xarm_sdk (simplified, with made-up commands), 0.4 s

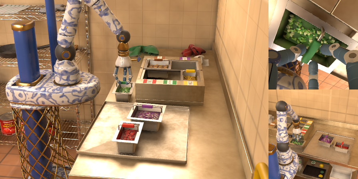R 377 14 105, -1 -1 -100, 0 -100 1, 29, tips 0 -23 147, 19 11 147, -20 11 147. Base. Camera 677 -1725 814, -13 91 -40, 99 14 -1
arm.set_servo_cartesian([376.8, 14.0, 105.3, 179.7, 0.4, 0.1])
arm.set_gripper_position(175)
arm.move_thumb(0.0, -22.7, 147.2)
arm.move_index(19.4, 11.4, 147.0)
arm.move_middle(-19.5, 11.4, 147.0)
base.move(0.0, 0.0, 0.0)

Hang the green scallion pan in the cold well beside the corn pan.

arm.set_servo_cartesian([377.0, 13.6, 98.2, 179.8, -0.1, 0.1])
arm.set_gripper_position(0)
arm.move_thumb(0.0, -5.1, 139.6)
arm.move_index(0.0, -0.3, 136.7)
arm.move_middle(0.1, -0.3, 136.7)
